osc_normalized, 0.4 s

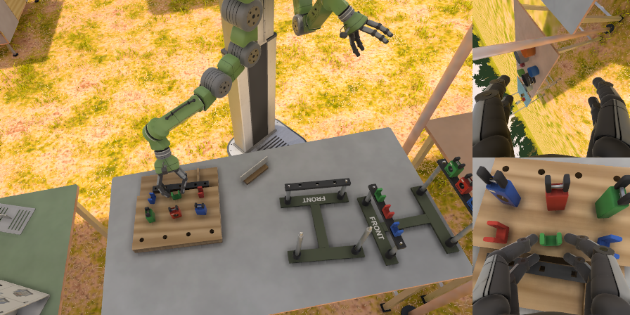R 230 -735 62, 47 -24 -85, -47 -88 0, 41, tips 19 -28 147, 18 28 147, -18 29 147, -18 -29 147. L 406 194 313, 73 26 -63, -66 3 -75, 126, tips 18 74 147, 18 -74 147, -18 -74 147, -18 74 147. Base. Camera 914 -895 1139, -48 33 -81, 66 74 -9

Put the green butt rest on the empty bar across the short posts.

[0.000, 0.000, -0.004, 0.000, 0.000, 0.000, 0.77, 0.000, 0.110, -0.046, 0.000, -0.157, -0.072, 0.000, -0.156, -0.067, 0.000, 0.155, -0.067, 0.000, 0.000, 0.000, 0.000, 0.000, 0.000, -1.00, 0.000, 0.000, 0.000, 0.000, 0.000, 0.000, 0.000, 0.000, 0.000, 0.000, 0.000, 0.000, 0.000, 0.000, 0.000]
